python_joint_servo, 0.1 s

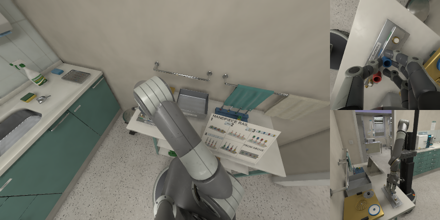R joints -64 51 -15 92 6 39 4, 443 489 90, 9 5 -99, 88 46 10, 21, tips 0 -17 175, 30 4 172, 0 27 179, -30 5 173. Torso joints 846. Base. Camera 8 180 904, 54 19 -82, 33 -95 0
arm.servo_j([-1.113, 0.894, -0.259, 1.600, 0.100, 0.687, 0.078])
arm.gripper.move(0.021)
arm.move_thumb(0.000, -0.017, 0.175)
arm.move_index(0.030, 0.004, 0.172)
arm.move_middle(0.000, 0.027, 0.179)
arm.move_ring(-0.030, 0.005, 0.173)
torso.move(0.846)
base.move(0.000, 0.000, 0.000)

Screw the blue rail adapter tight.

arm.servo_j([-1.152, 0.909, -0.309, 1.587, 0.136, 0.710, 0.208])
arm.gripper.move(0.006)
arm.move_thumb(0.000, 0.005, 0.165)
arm.move_middle(0.000, -0.002, 0.169)
